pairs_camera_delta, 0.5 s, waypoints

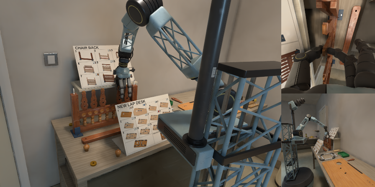R -148 -33 1338, -18 85 49, 54 50 -68, 5, tips 0 -24 177, 30 91 178, 0 5 169, -30 91 178. Base. Camera 1469, 6 -93 -35

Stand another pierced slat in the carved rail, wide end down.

position x=+0 y=+0 z=+0 rotation rx=-0.9 ry=-0.2 rz=-0.3 grip=+4 thumb thumb_x=+0 thumb_y=-3 thumb_z=+1 index index_x=+0 index_y=+0 index_z=+0 middle middle_x=+0 middle_y=+1 middle_z=+0 ring ring_x=+0 ring_y=+0 ring_z=+0 | base forward=+0 left=+0 turn_left=+0.0
